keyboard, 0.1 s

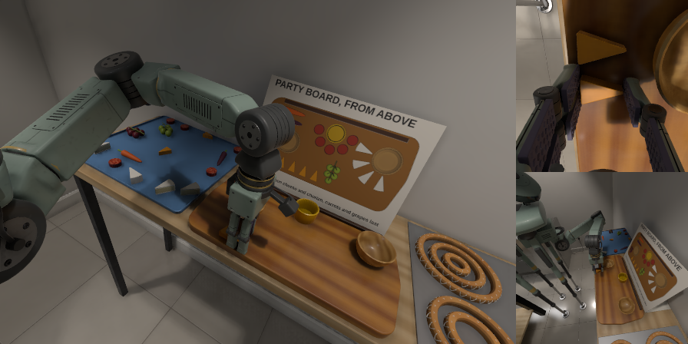R 35 394 315, 0 100 0, 46 0 89, 41. Base. Camera 435, 10 58 81, 99 -16 0

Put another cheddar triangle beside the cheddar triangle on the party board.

> z12
